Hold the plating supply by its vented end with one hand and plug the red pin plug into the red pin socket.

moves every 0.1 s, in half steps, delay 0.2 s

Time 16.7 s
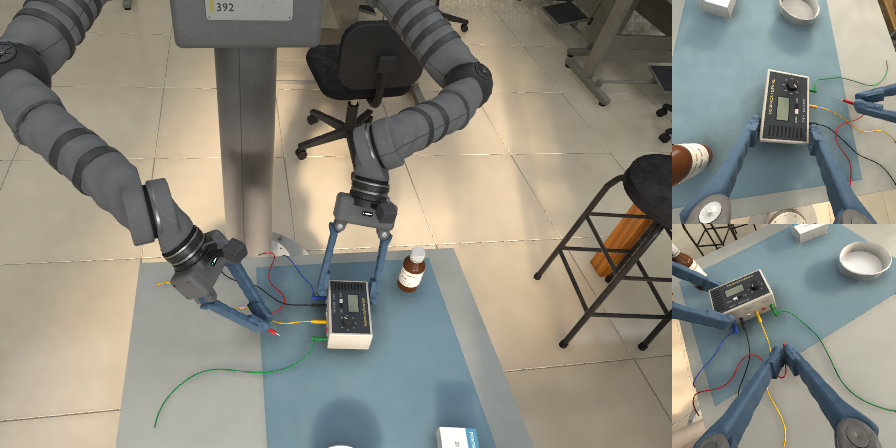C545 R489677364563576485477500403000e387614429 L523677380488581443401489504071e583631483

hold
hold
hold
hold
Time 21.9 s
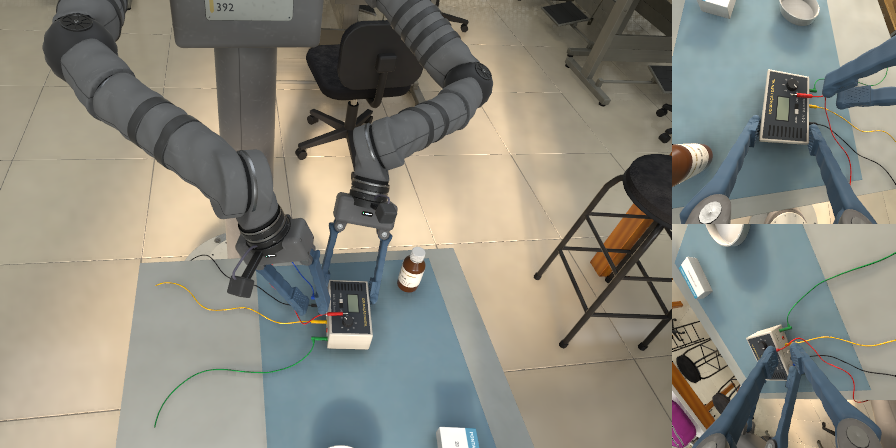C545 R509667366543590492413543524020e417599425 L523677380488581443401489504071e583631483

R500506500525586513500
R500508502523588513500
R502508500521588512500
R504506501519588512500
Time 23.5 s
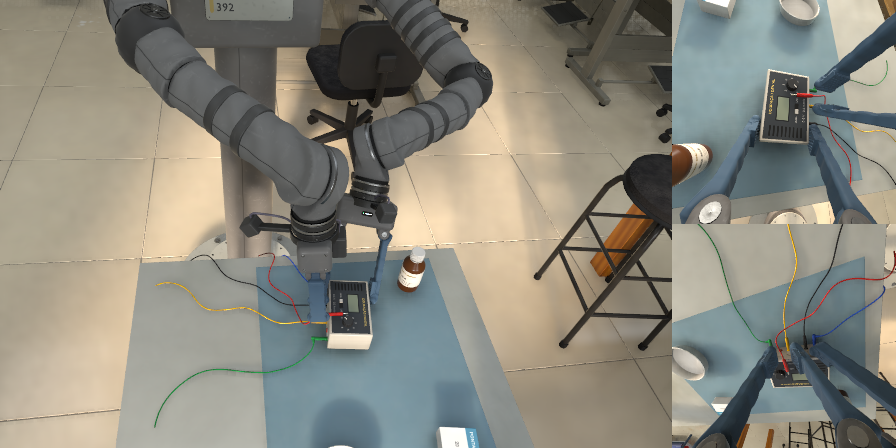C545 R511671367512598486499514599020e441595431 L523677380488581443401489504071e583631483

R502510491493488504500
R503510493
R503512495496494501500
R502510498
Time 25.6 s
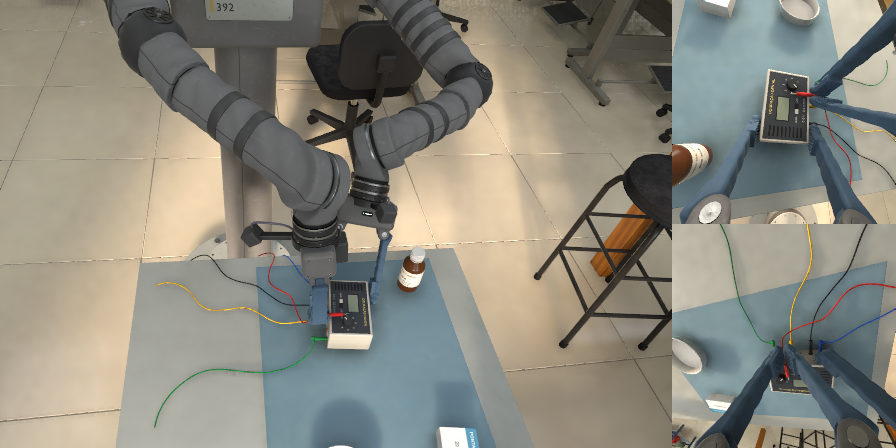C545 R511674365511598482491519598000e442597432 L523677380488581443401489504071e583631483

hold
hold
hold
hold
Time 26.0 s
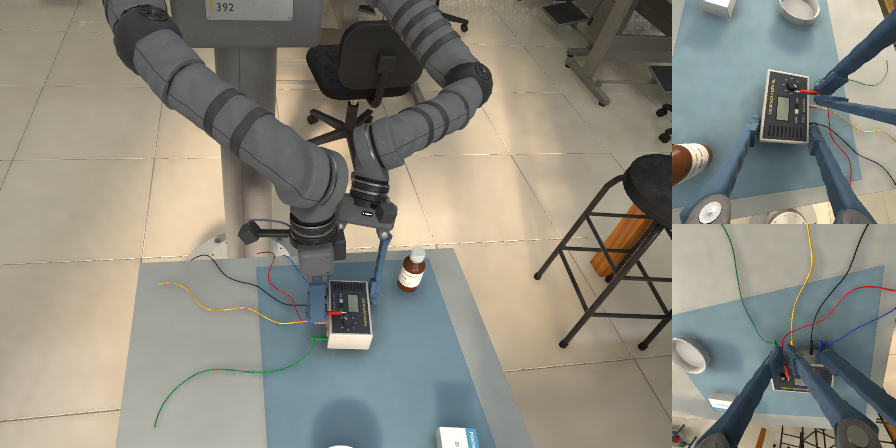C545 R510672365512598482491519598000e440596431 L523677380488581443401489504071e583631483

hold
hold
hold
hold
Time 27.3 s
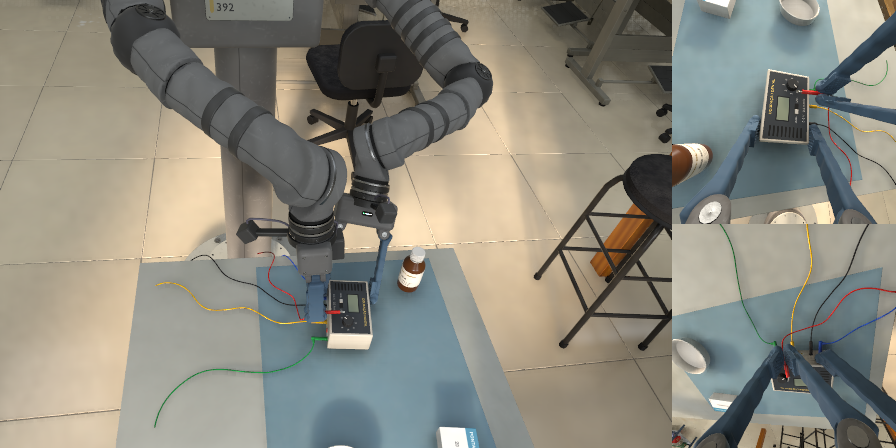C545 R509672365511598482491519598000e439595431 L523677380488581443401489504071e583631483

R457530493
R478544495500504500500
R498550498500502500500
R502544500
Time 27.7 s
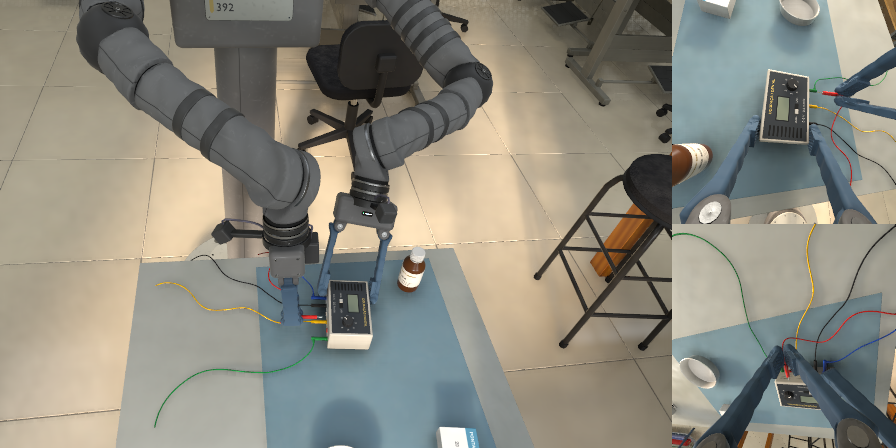C545 R500674364510597480496521598000e429594427 L523677380488581443401489504071e583631483

R502528500
hold
hold
hold
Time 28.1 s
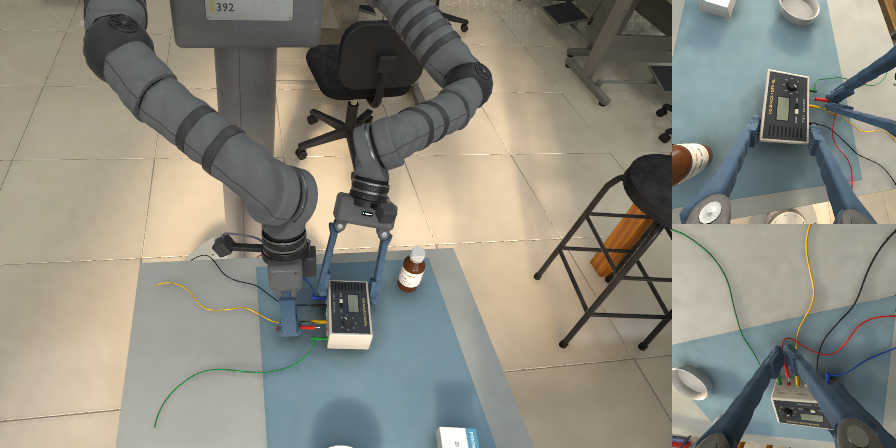C545 R500681364510597480496521598000e430599428 L523677380488581443401489504071e583631483

hold
hold
R508500498
R516502497
hold
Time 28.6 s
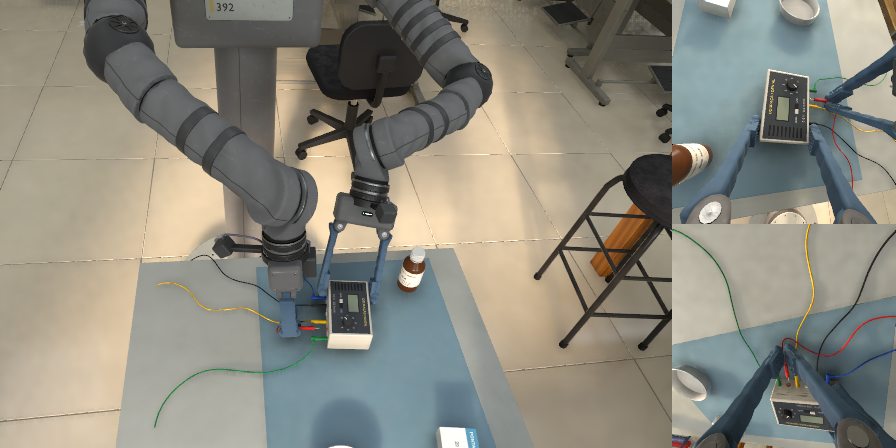C545 R500681364510597480496521598000e430599428 L523677380488581443401489504071e583631483

R508502498
hold
hold
hold
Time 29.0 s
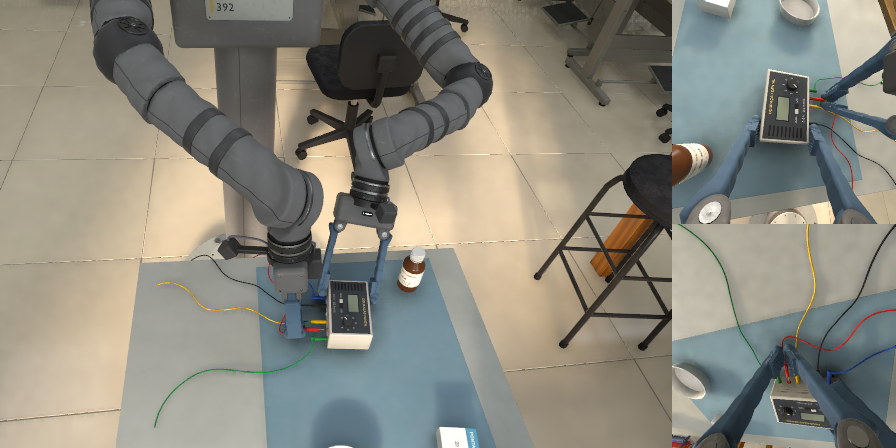C545 R502681363510597480496521598000e433600429 L523677380488581443401489504071e583631483

hold
R502500500
hold
R502502500
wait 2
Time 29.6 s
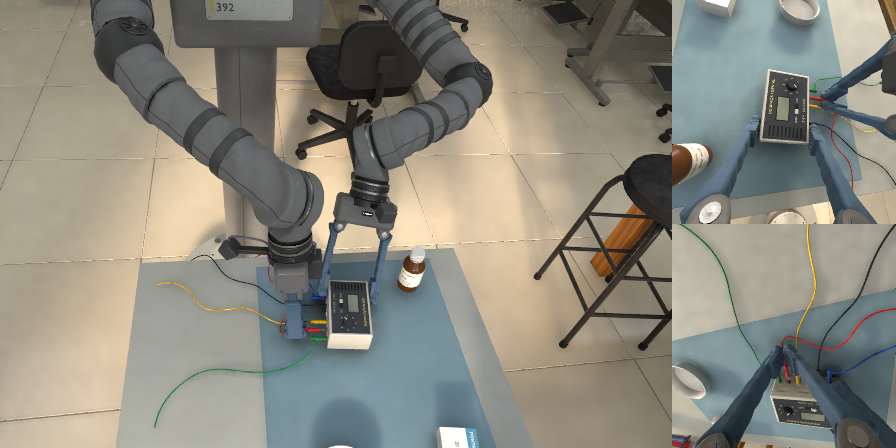C545 R502681363510597480496521598000e433600429 L523677380488581443401489504071e583631483

hold
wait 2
R502498498
hold
R502500500
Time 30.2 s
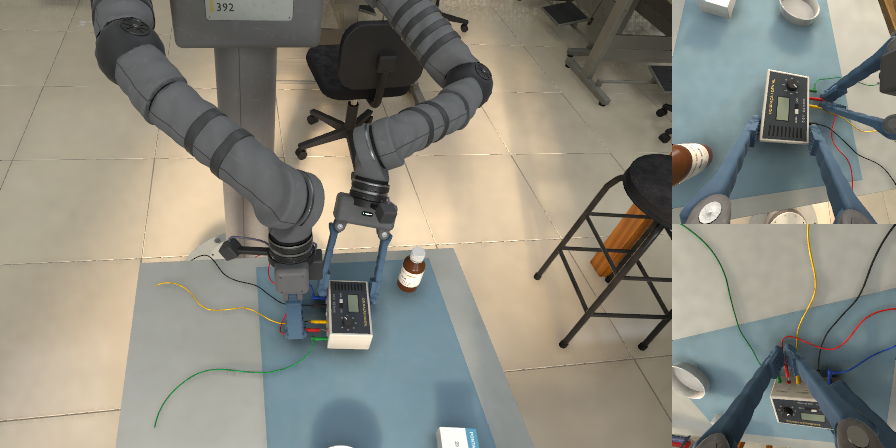C545 R502682363510597480496521598000e433600429 L523677380488581443401489504071e583631483

hold
R502500500
R502500500
hold
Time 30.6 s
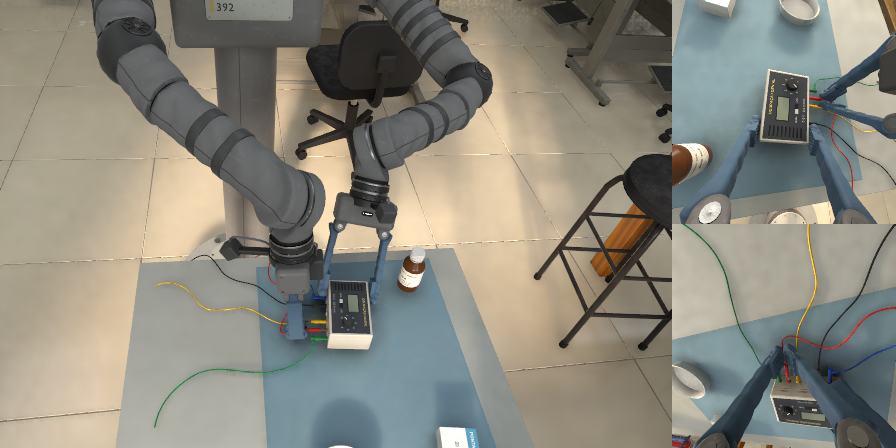C545 R503682363510597480496521598000e434600429 L523677380488581443401489504071e583631483

R504500501
hold
R506500501
hold
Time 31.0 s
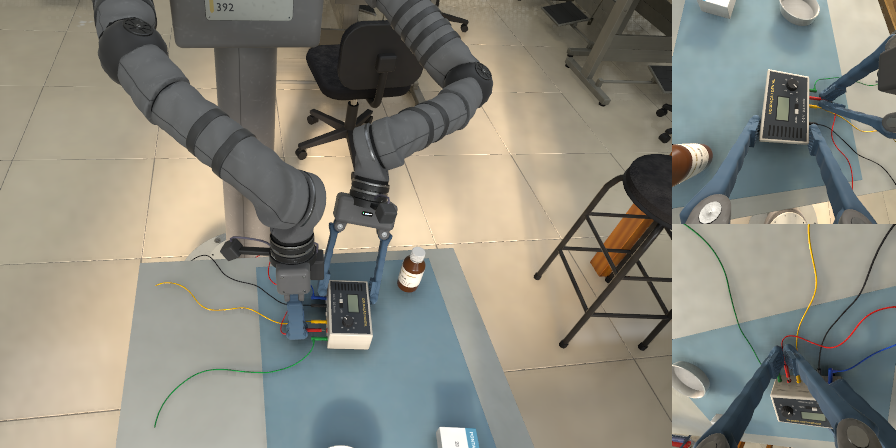C545 R503682363510597480496521598000e434600429 L523677380488581443401489504071e583631483

hold
hold
hold
hold
hold
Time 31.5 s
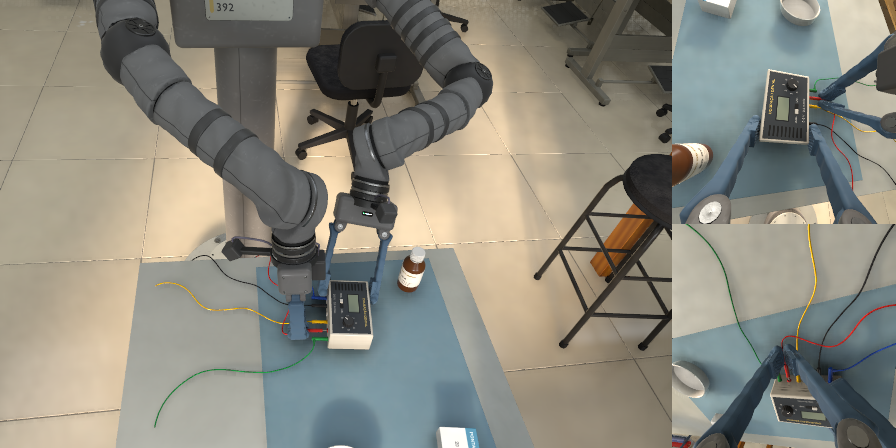C545 R503682363510597480496521598000e435600429 L523677380489581443401489504071e583631483

R506500501
R508500500
R511500502
R513500501
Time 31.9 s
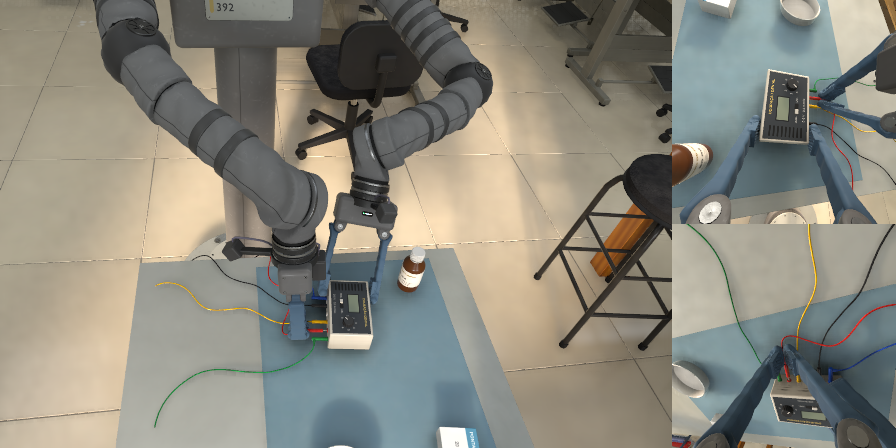C545 R504682363510597480496521598000e435600429 L523677380489581443401489504071e583631483

R513500501500498500500
hold
R511498502
hold
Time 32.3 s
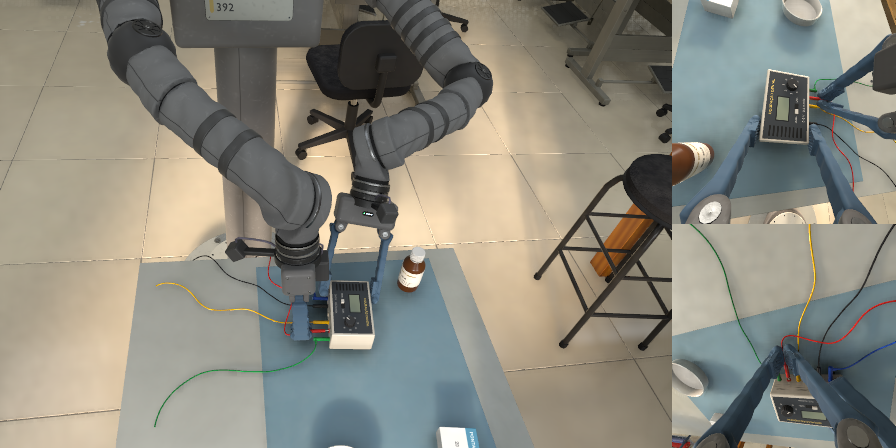C545 R505682363510597480496521598000e437601430 L524677380489581443401489503071e583631483

hold
hold
R509500502
R511500502
R513500501
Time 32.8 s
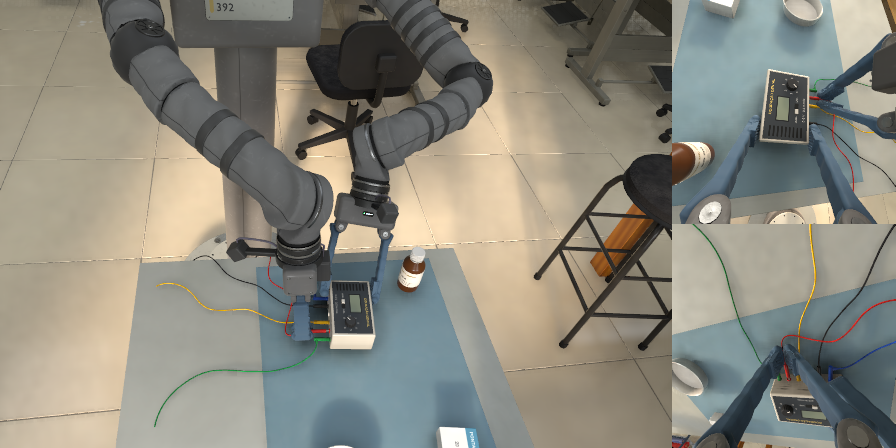C545 R505682363510597480496521598000e438601430 L524677380490581443401489502071e583631483

R513498501
hold
hold
hold
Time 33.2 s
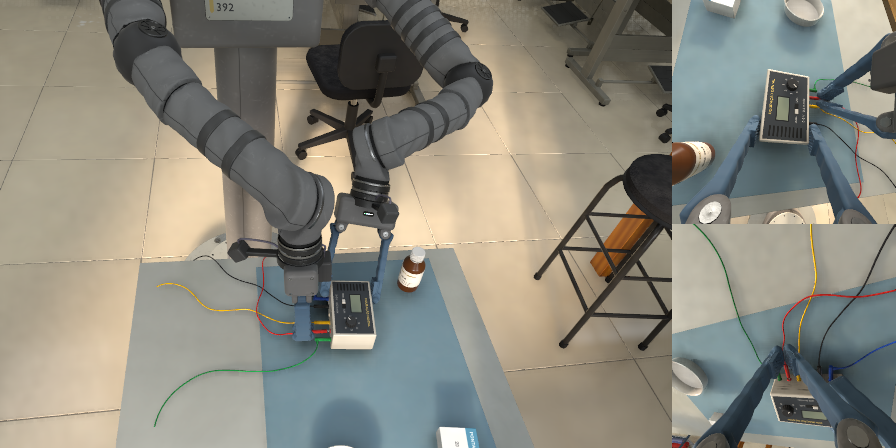C545 R506682362509597480496521598000e439601431 L524677380490581443401489502071e583630482

R511498504
R513498503
R515498503
R515500503
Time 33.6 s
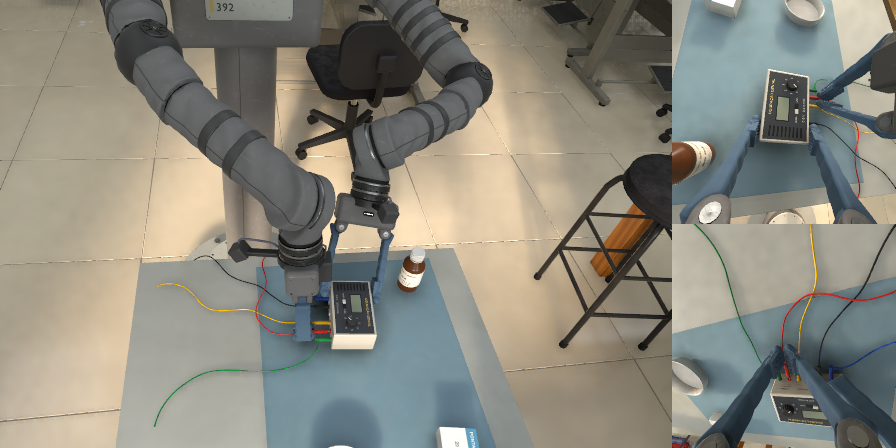C545 R506682362509597480496521598000e440601431 L524677380490581443401489502071e583630483

hold
hold
hold
R513498505
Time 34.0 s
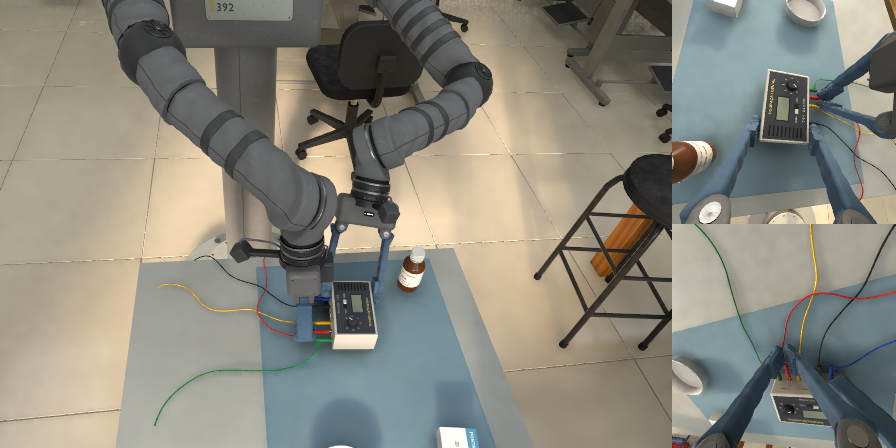C545 R506682362509598480496521598000e441602432 L525677380491582443401489501071e583630482

R515498505
R517498504
R517498504
hold
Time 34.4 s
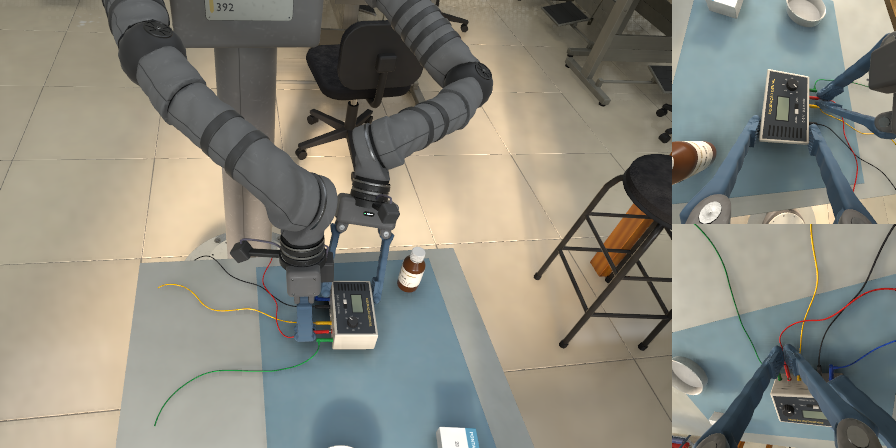C545 R506682362509597480496521598000e441602432 L525677380491582443401489501071e583630482

hold
hold
R511498504
hold
hold
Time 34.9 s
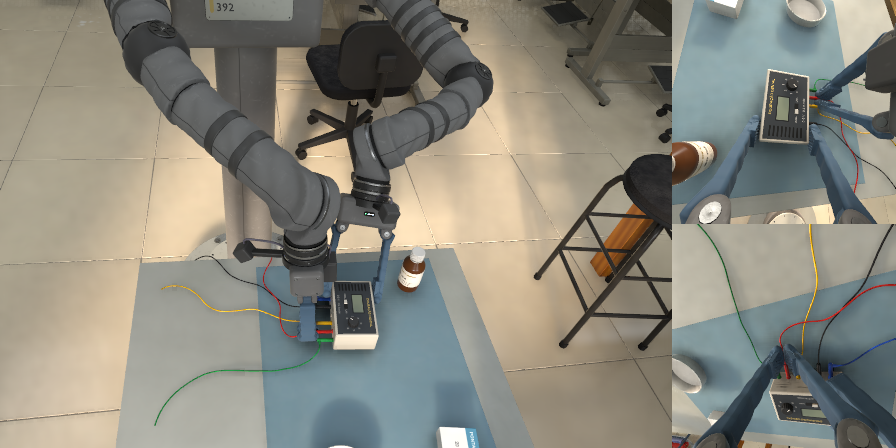C545 R507682362509597480496521598000e442602432 L525677380491582443401489501071e583630482

R513498503
hold
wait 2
R505498505500500498500
R497498505
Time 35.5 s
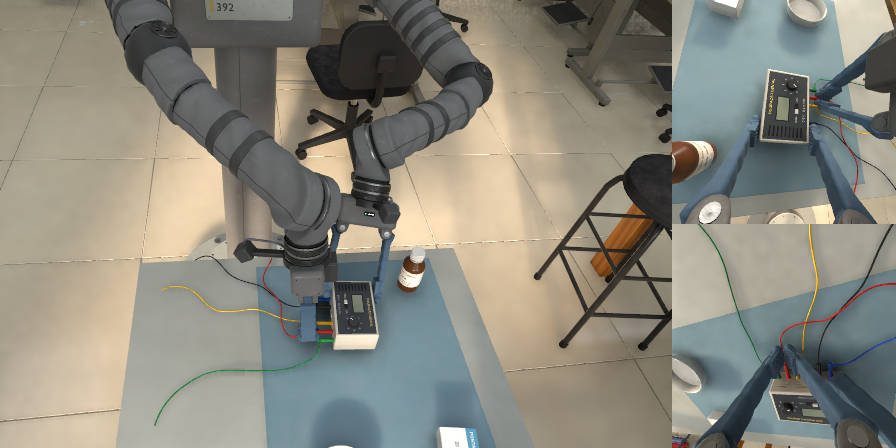C545 R508682362509598480496521598000e443602432 L525677380491582443401489501071e583630482

R491498504
R488498503
R492498502
R494498501
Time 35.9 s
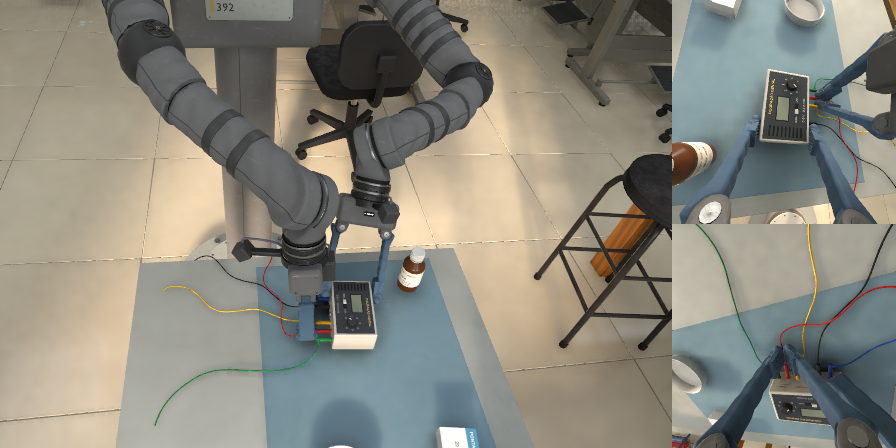C545 R507682363510597479496521598000e440601431 L524677380490581443401489502071e583630483

hold
hold
R500500500
hold
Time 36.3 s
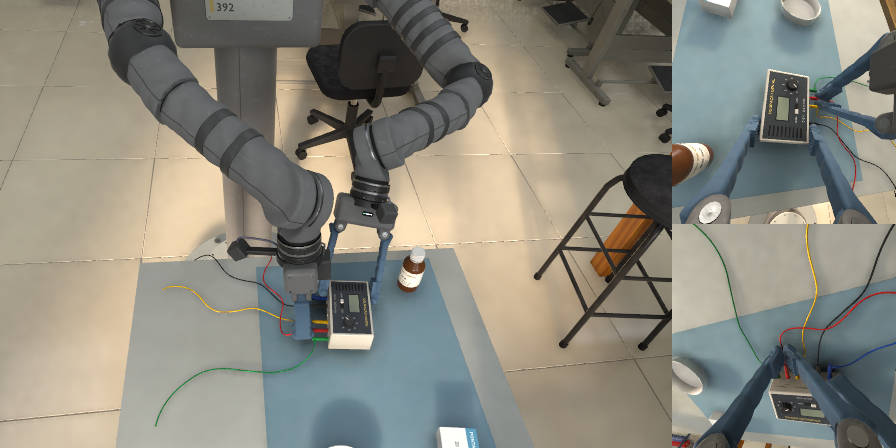C545 R505682363510597480496521598000e437601430 L523677380489581443401489504071e583631483

hold
R498500500
R494500501
hold
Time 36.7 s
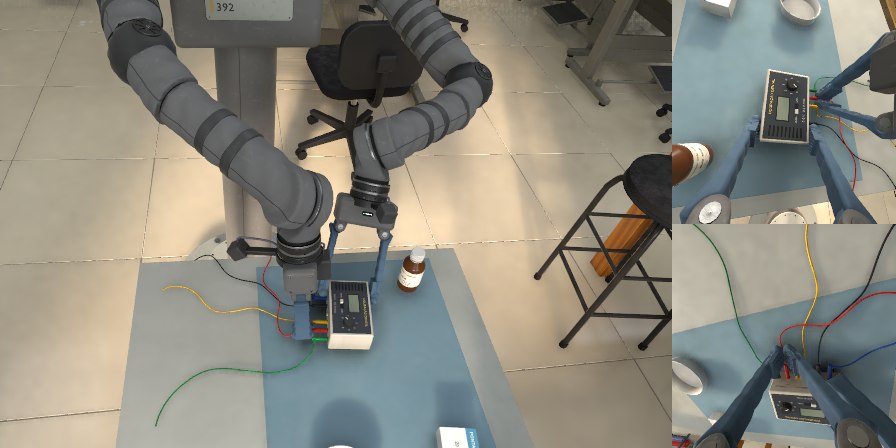C545 R505682363510597480496521598000e437601430 L523677380489581443401489504071e583631483

hold
hold
hold
hold
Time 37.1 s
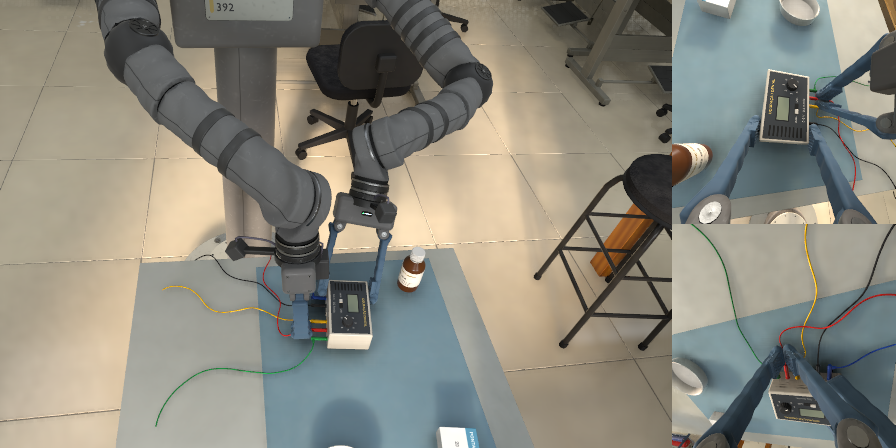C545 R505682363510597480496521598000e436601430 L523677380488581443401489504071e583631483

hold
R498500498
hold
hold
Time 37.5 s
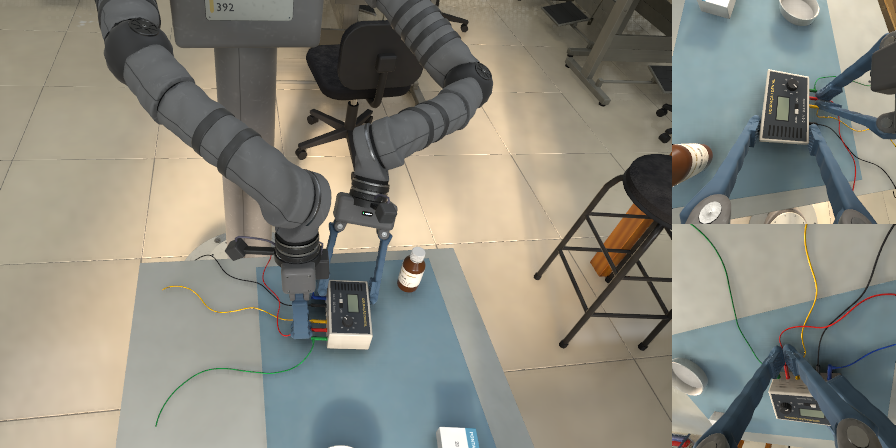C545 R505682363510597480496521598000e436601430 L523677380488581443401489504071e583631483

R498500500500500500510 L500500500500500500529
hold
hold
hold
hold
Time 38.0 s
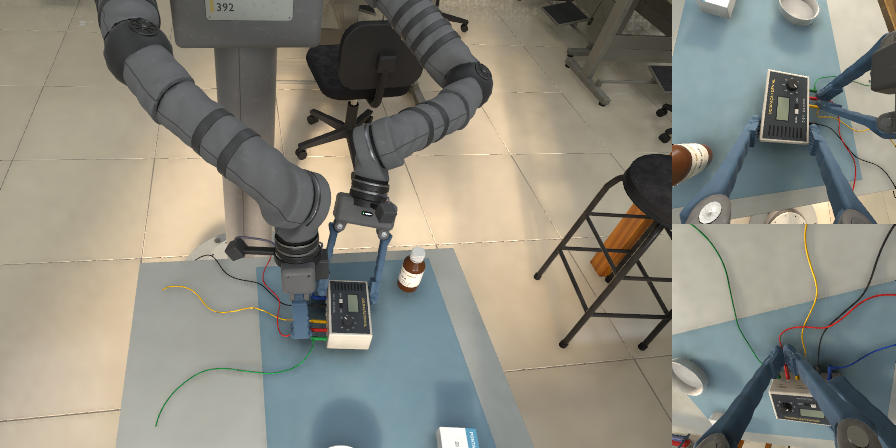C545 R505682363510597480496521598000e436600430 L523677380488581443401489504071e583631483

hold
R498496500 L501492506
R494486501 L504476518
R490474500 L506460527
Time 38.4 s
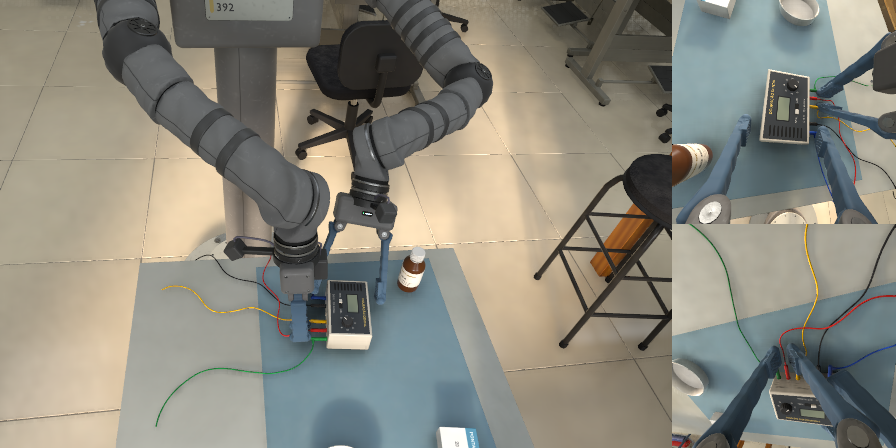C545 R504681363510597480496521598010e436600430 L523677380488581443401489504100e583631483

R485466499 L507452533
R477454499 L508444535
R467438499 L508436537
R459424499 L509430539
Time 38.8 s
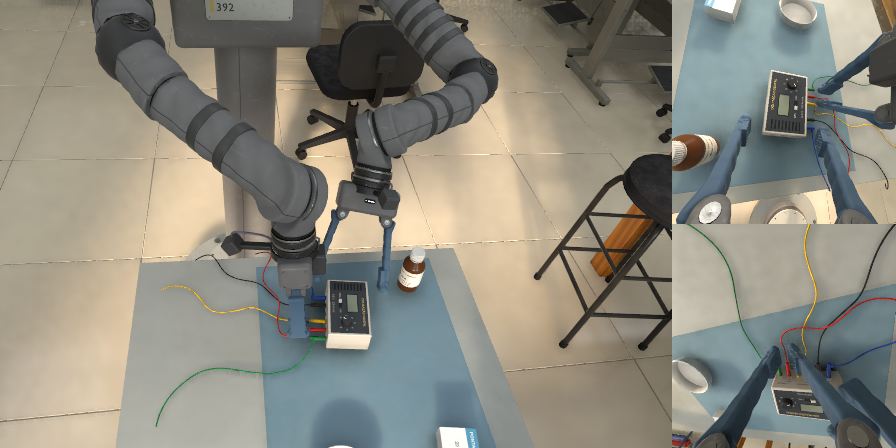C545 R503678363510597479496521598010e433598429 L524672384488581442401489504100e586628484

R455418500 L507426539
R459424499 L508430535
R465436500 L505440530
R475456499 L504456520
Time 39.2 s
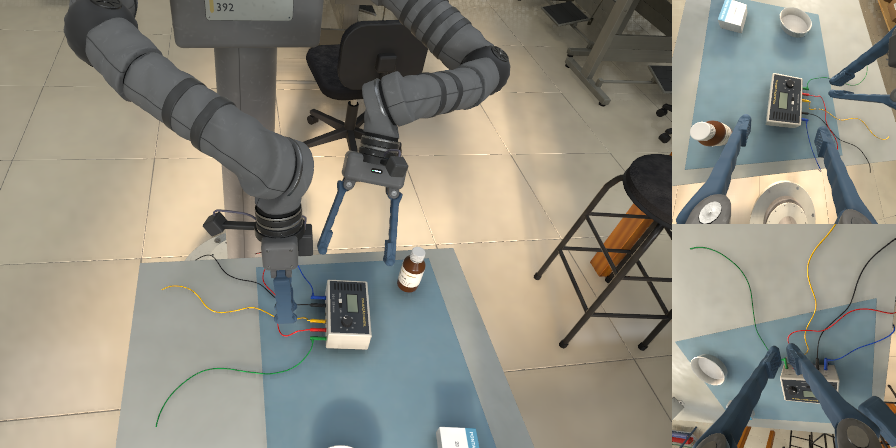C545 R497667363510597479496521598010e424590426 L525660390488581442401489504100e591623487

R486476501
L501490504
hold
hold
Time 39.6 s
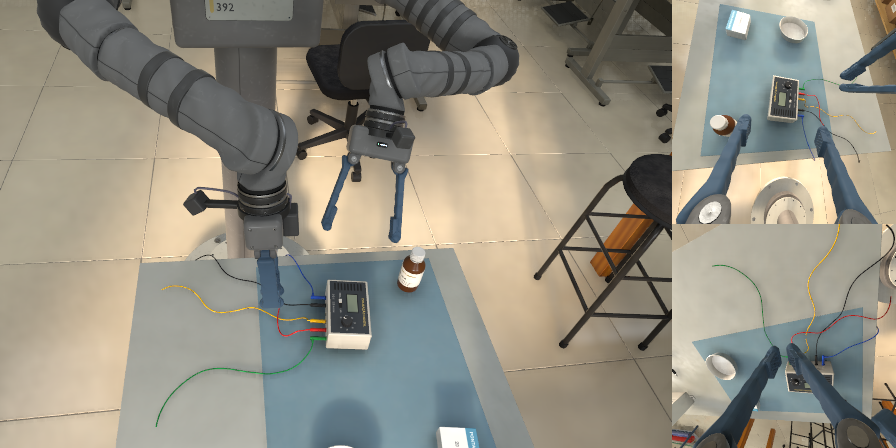C545 R492658363510597479496521598010e419584426 L526652394488581442401489504100e593618487

hold
hold
hold
R502500500
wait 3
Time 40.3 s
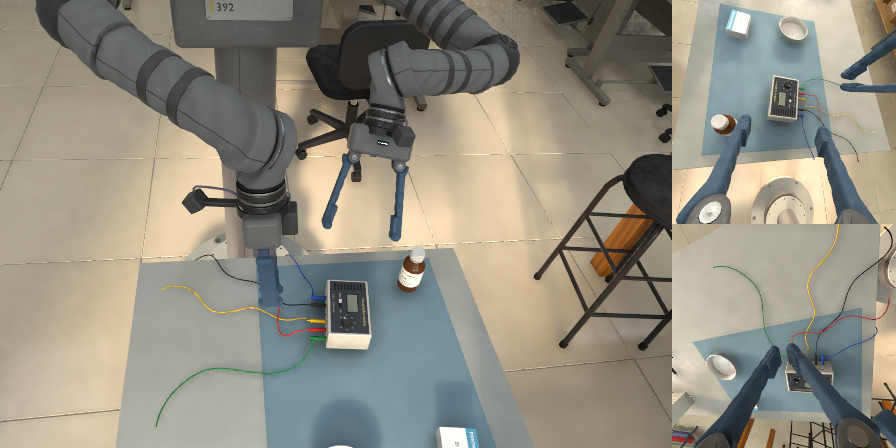C545 R492658363510597480496521598010e419584426 L526652394488581443401489504100e593618487

hold
hold
hold
hold
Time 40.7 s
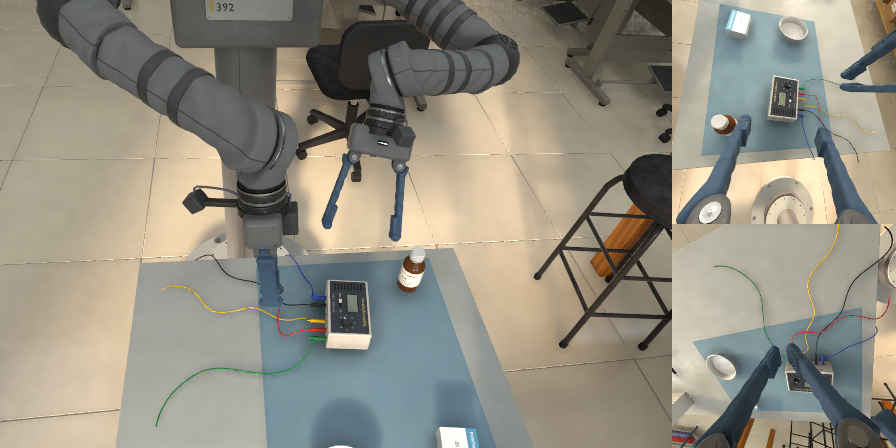C545 R492658363510597480496521598010e419584426 L526652394488581443401489504100e593618487

hold
hold
hold
hold
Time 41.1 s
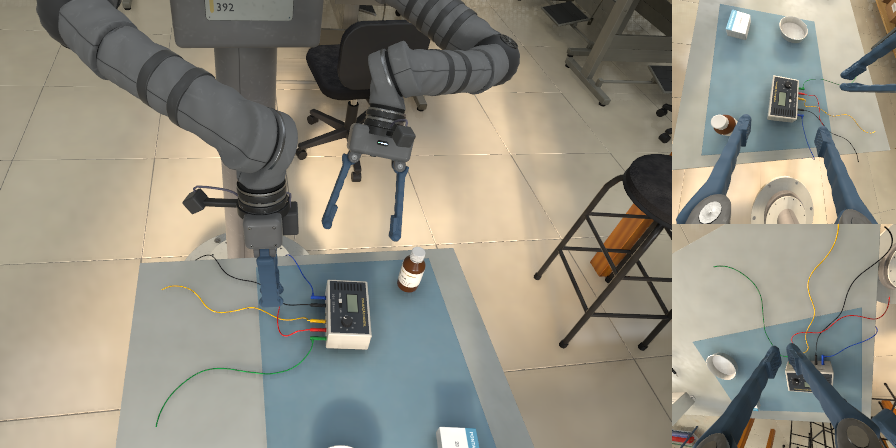C545 R492658363510597480496521598010e419584426 L526652394488581443401489504100e593618487

done
